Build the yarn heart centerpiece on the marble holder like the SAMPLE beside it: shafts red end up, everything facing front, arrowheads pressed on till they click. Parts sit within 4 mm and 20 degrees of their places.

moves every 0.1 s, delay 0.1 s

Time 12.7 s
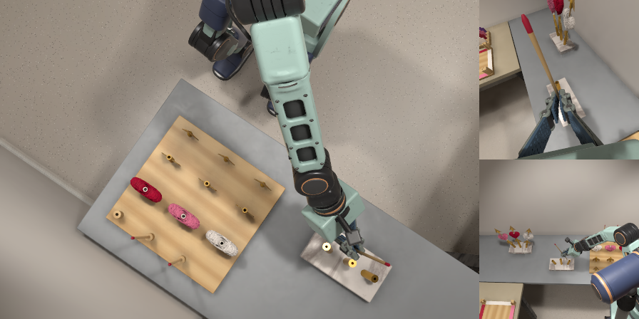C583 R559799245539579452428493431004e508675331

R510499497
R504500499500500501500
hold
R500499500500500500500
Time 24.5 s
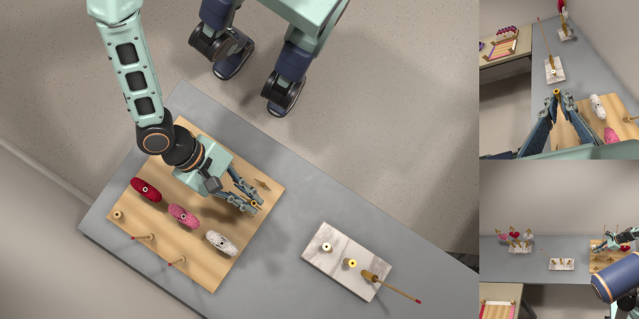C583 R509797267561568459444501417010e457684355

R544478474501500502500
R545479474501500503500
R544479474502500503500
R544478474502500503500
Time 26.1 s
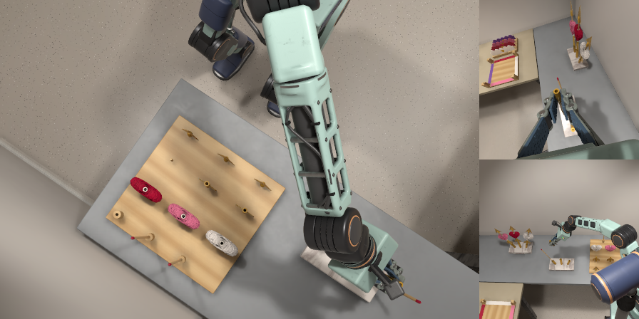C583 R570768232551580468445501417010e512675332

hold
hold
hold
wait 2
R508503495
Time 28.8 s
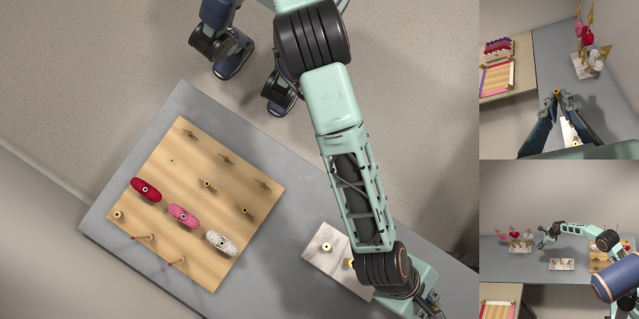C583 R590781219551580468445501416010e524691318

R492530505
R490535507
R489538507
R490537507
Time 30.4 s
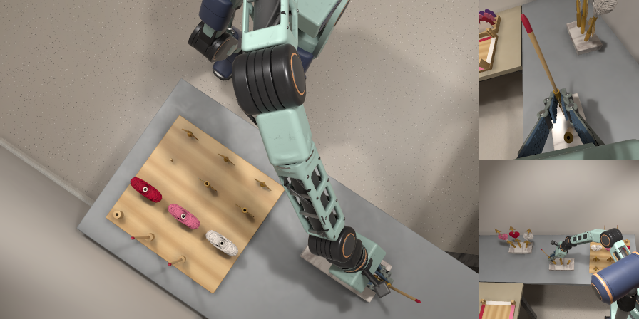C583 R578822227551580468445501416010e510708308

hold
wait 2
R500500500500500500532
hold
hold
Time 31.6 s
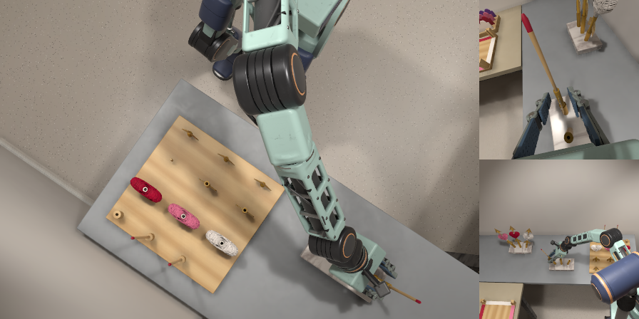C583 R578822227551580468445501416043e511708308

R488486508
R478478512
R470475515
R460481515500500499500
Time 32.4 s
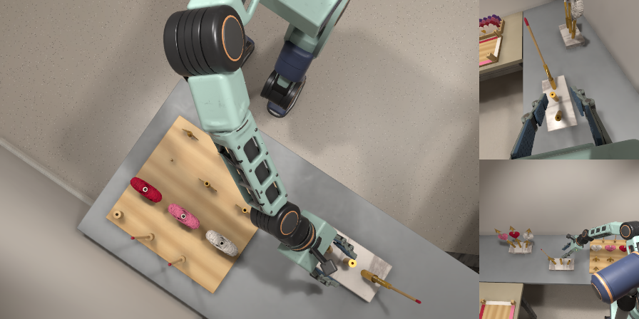C583 R551811237553577465444500417056e488696319

R447502514499500497500
R447501514499500497500
R448501514499500497500e460508524
R448502514498500498500e462510525
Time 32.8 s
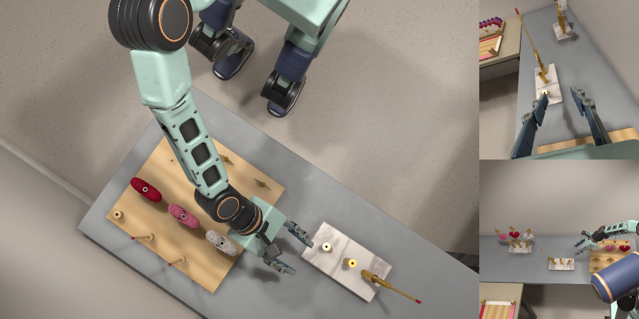C583 R528811243556574463444501417056e469698328

R449502514498500498500e467510525
R448502514499500497500
R448502513499500497500
R447502514499500497500
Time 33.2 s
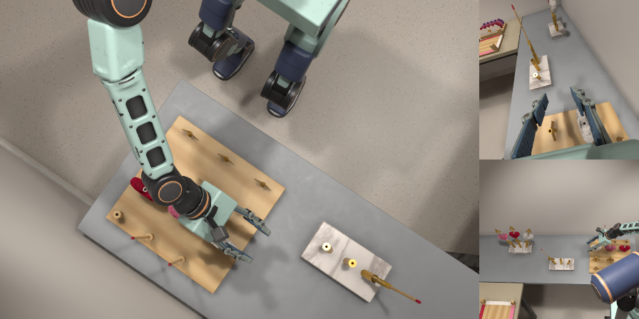C583 R505812249559570461444501417056e453702340

R449503515498500498500
R449506517498501498500
R453508519499500497500
R459511520499500497500
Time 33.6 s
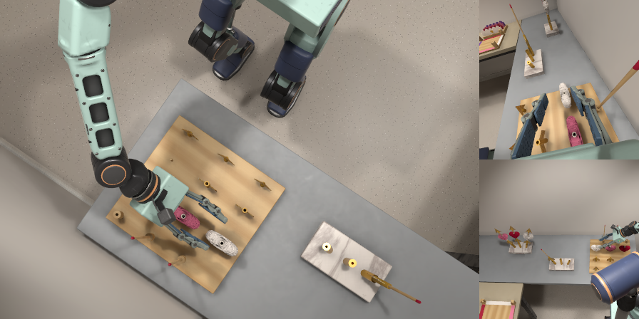C583 R483814255561567458443501418056e444707350

R464512519e484516518
R472511516499500499500
R479509513499500499500
R486507509
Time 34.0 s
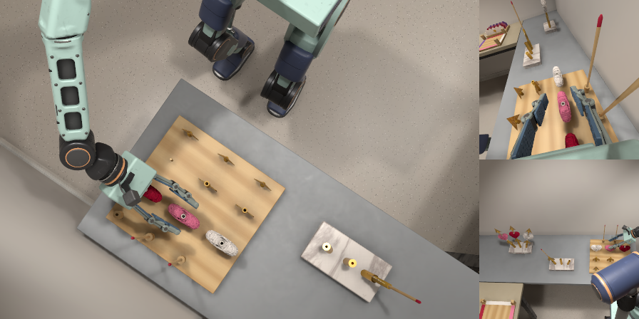C583 R469818263564564457444501417056e437713358

R492504505
R497502502500500500500
hold
hold
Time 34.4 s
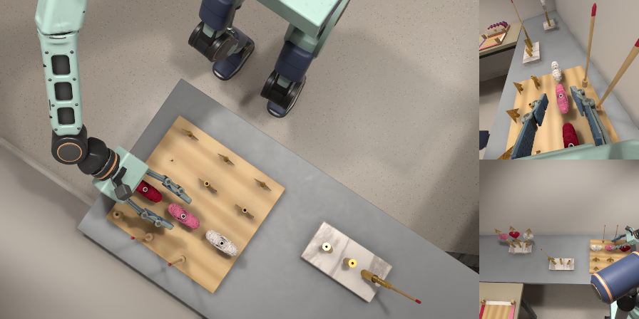C583 R465820265564564457444501417056e435716360

hold
hold
R503506498
R506513495
R508520494
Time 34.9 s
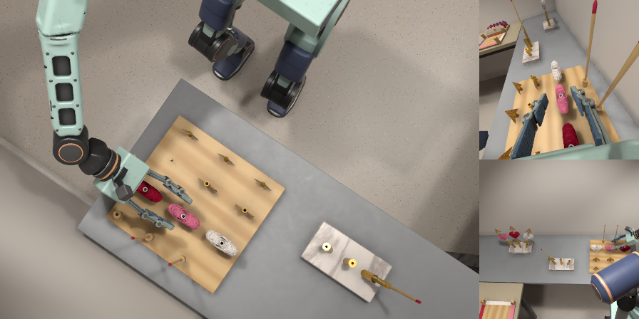C583 R466822264564564457444501417056e435716359

R508523494500501500500
R505521496
R503517498
R502511499
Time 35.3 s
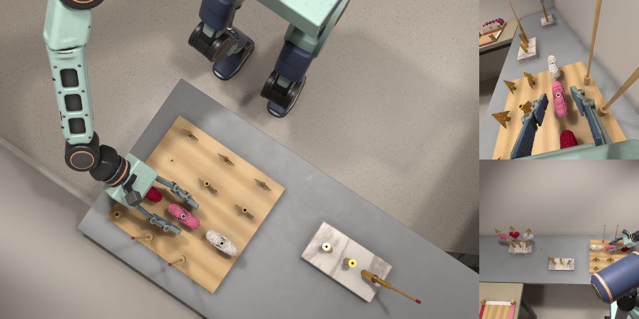C583 R469831262564564457443501418056e435723356

R501507499
hold
hold
R500500500500500500467
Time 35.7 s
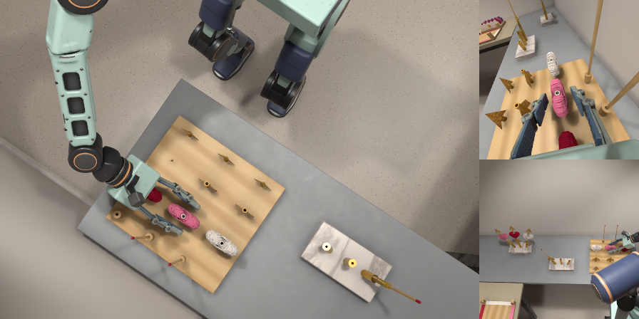C583 R469833262563564457443501418056e435726355

hold
hold
hold
hold
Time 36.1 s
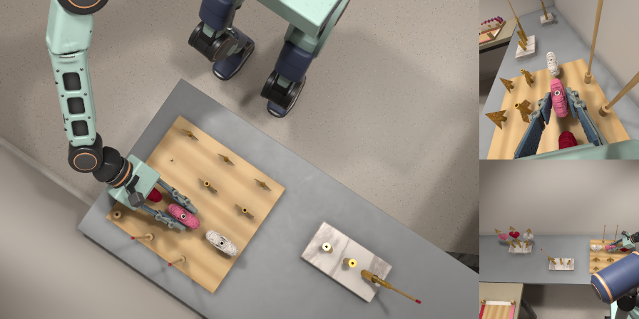C583 R469833262563564457443501418029e435726355

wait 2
R500499500500500500494
hold
R500500500
hold
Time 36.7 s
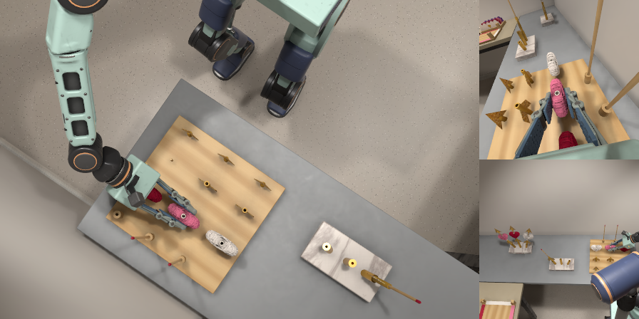C583 R469833262563564457443501418028e435725355

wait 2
R500490500
R500479500
R501468500
R504462499
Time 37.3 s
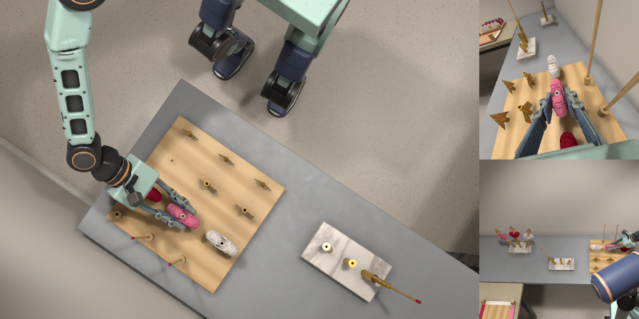C583 R469829262563564456443501418028e435722356

R514461497
R526464494501499501500e512470500
R537470490502499503500
R545474489502499503500
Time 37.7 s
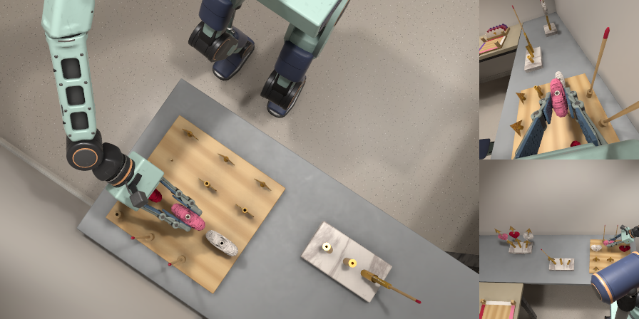C583 R475813261563565457443501418028e439709357

R548477488502500503500
R546477488502500503500
R547477488502499503500
R548477489503499503500
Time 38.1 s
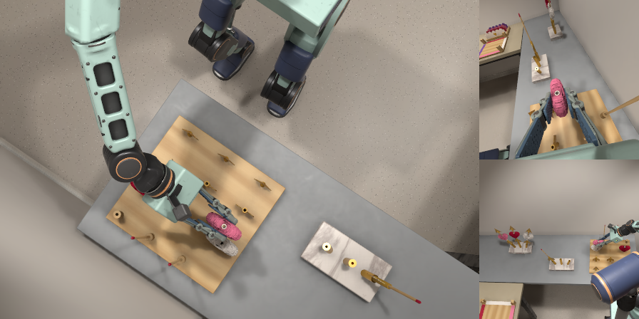C583 R495802256559569459443501418028e450695351

R548477489503500503500
R547477488502500503500
R547477489502499503500
R547477488502499503500e538480490
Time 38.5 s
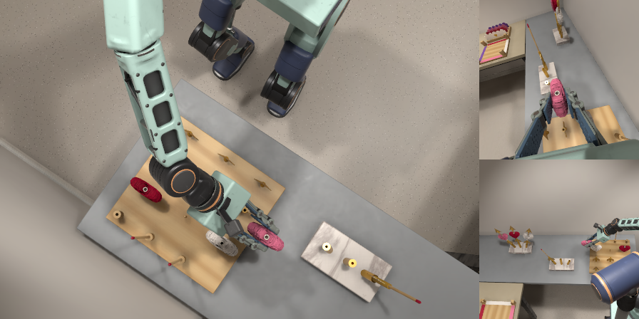C583 R516792251556574463444501417028e465684345

R547477488502500504500e539482491
R548476488502500504500
R547476489502500503500
R546477489502500503500
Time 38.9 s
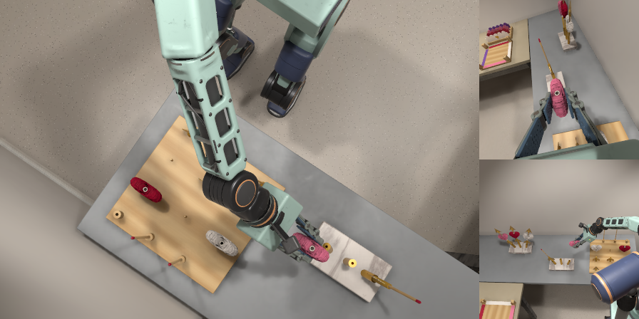C583 R536782246552578466444501417028e483676340

R546477489502500503500
R546477489502500504500
R542479490502500503500
R536482491501500503500
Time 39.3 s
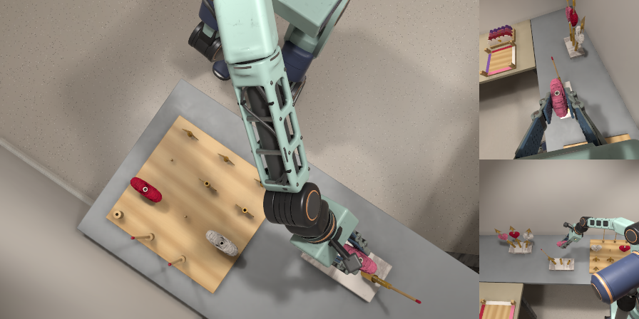C583 R557772241548582469445501417028e500672337

R528485492501500502500
R522488494
R515493496
R509496498500500500500
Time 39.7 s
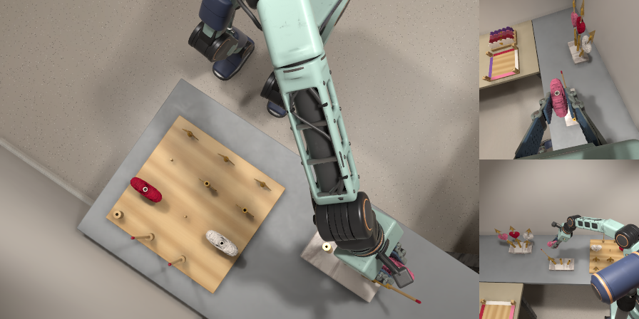C583 R570765238545584471445501417028e511672336

R505498499
hold
hold
R499500500
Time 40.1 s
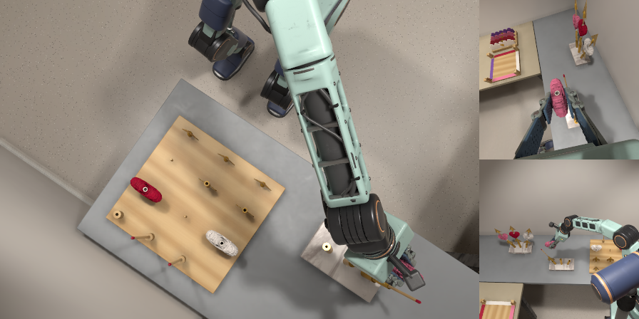C583 R573764237545584471445501417028e512672335

hold
hold
R500500500501500501500
hold
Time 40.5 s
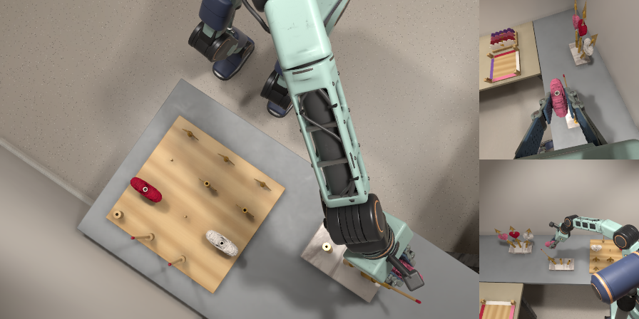C583 R572764237545585471445501417028e512672335

R500500500500500500500
hold
hold
R508503492
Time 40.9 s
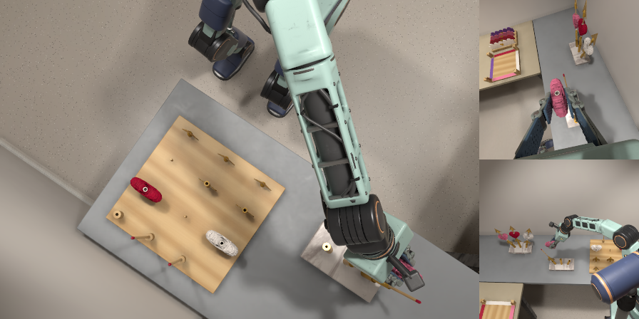C583 R572764238545585472445501417028e512672335

R516507484
R523511476
R528512471
R529513470499500500500
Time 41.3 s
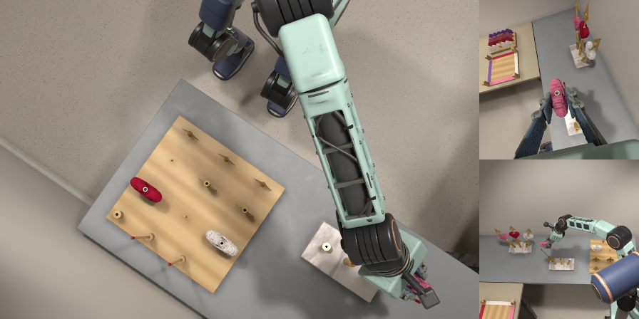C583 R580767230545585472445502416028e516678329

R527513473
R521510478e513526481
R515508484
R507507492
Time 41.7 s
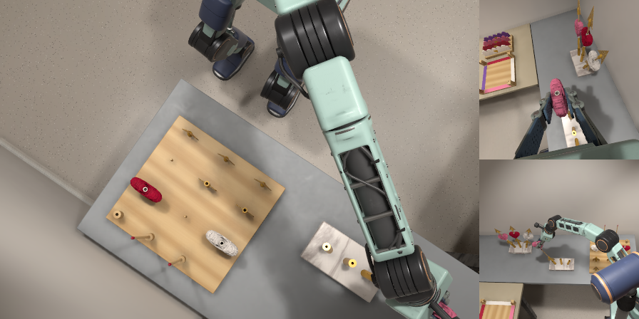C583 R591773219544585472445501416028e525690318

R502506498
R499505501
R498505501
R498505501
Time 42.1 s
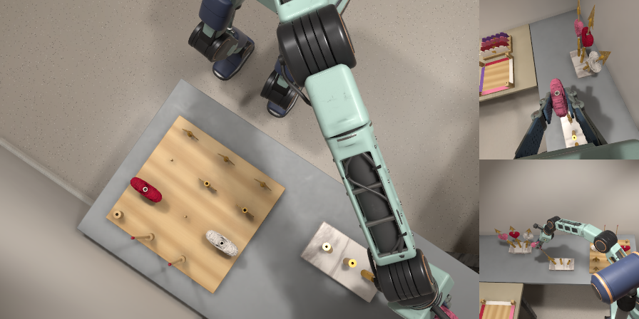C583 R592776218545585472445501416028e526693316

R499505501
R499504501
R499503500
hold
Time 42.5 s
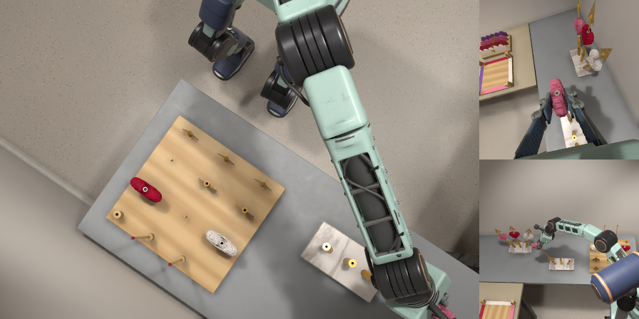C583 R591778219545585472445501416028e525693316

hold
hold
R497510502
R494522504
R491532506
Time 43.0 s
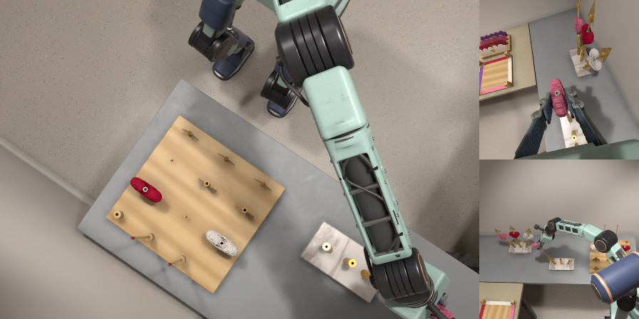C583 R591779219544585472445501416028e525694316

R490536507500499500500
R490536507
R490534507
R492527506
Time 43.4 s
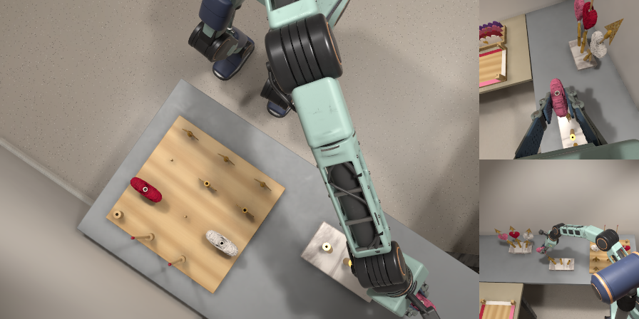C583 R586794221545585472446501416028e521696314

R494521504
R496515503
R497509502
hold
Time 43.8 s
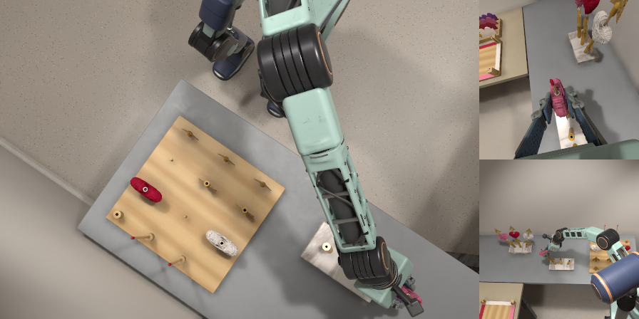C583 R583804223545585472446501416028e519699312

hold
hold
R500501500500500500521
hold
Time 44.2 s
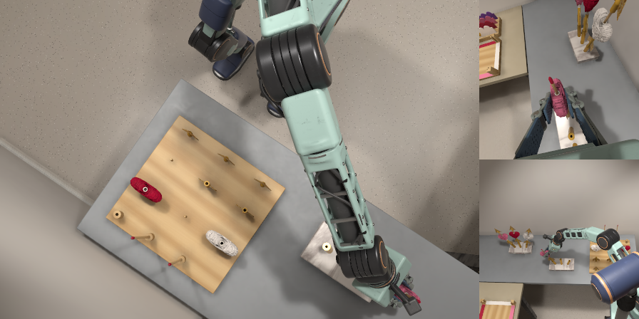C583 R583804224545585472446501416028e519699312

hold
hold
hold
hold
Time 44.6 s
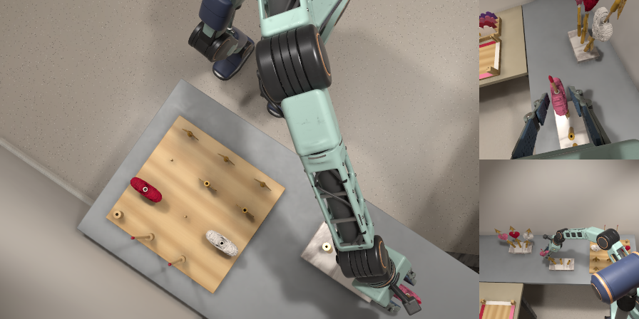C583 R583805224545585472446501416049e519700312

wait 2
R496492503500500500487
R491482506
R484471510
R479467514
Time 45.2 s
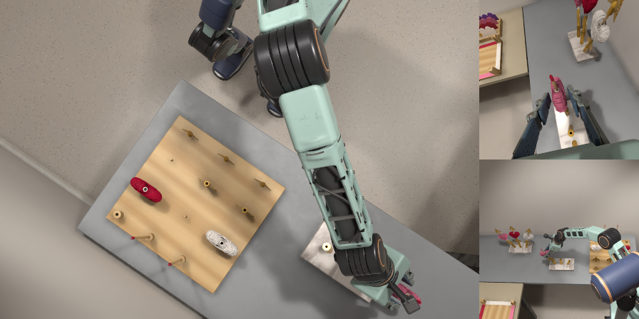C583 R581801225545585471446500416037e517696314

R472472520500500499500
R467483526e468475522
R462497529499500498500
R460508531498500496500
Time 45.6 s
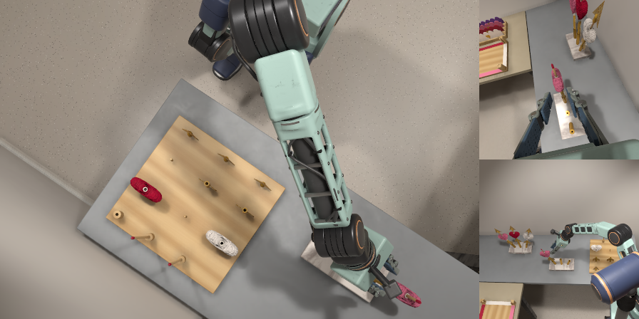C583 R569789233545584471445500416036e507684323

R460513533498500496500
R460513533498500496500
R460514533498500496500
R460514532498500496500
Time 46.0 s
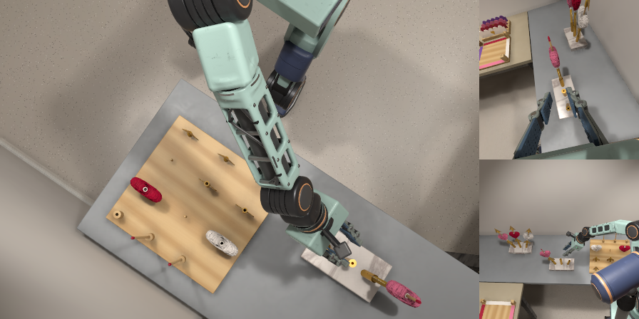C583 R552793247550580467445500417036e487680332

R460514532498499496500
R459514532498499496500
R458514533498500496500e449519533
R459514533498500496500e452521536
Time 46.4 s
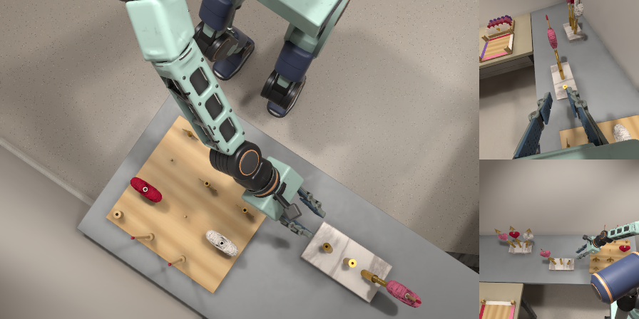C583 R534799261554576464445500417036e465685343

R460514533498500496500e457521539
R459514533498500496500e462521541
R459514533499500496500e467521543
R459514533499500497500e471522545
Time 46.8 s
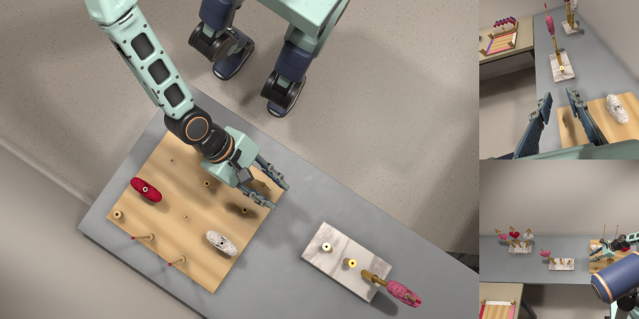C583 R517805276559571461444500417036e445694361

R459514533498500497500e476521546
R459514533498500496500
R459515533498500496500
R460514533498500497500
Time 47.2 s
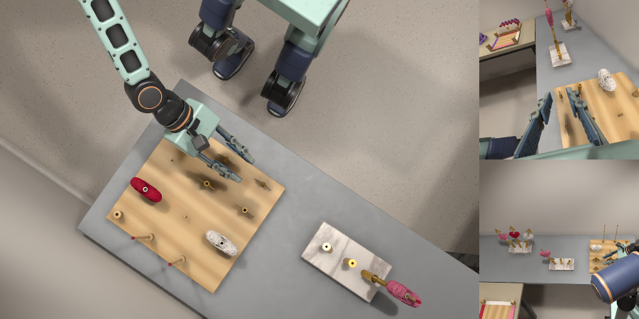C583 R499811290563566458444500417036e434704381

R460515533498501497500
R460516531498500496500e493522537
R463517527499500496500e495522530
R468515523499500497500e497519523
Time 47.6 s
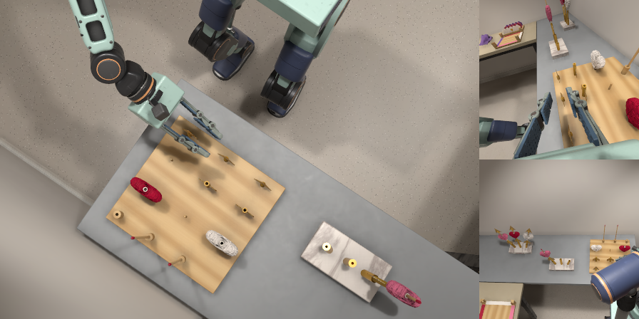C583 R481817304566560455443500418036e430713399

R476512518499500498500
R480510514
R487507509500500499500
R492504505
